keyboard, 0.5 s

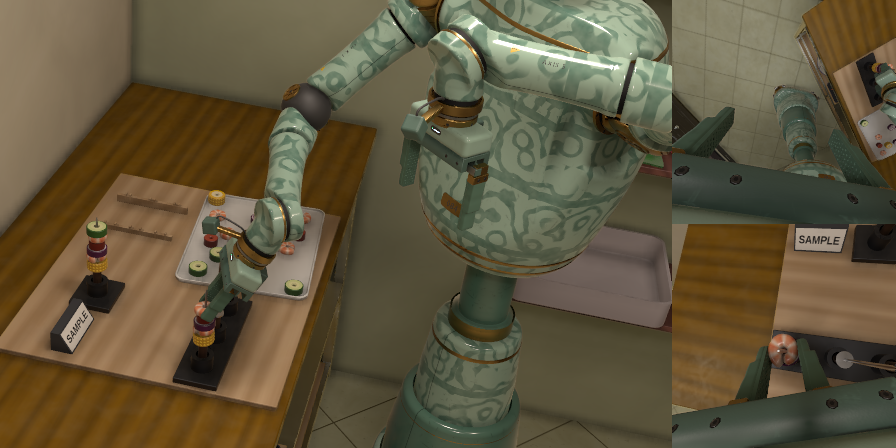R -89 1096 1409, -50 86 -8, -17 0 99, 31. L 216 694 1172, 0 100 0, -59 0 81, 110. Base. Camera 1254, 6 54 84, 99 -12 0

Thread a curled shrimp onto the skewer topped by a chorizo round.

R> r3 z17
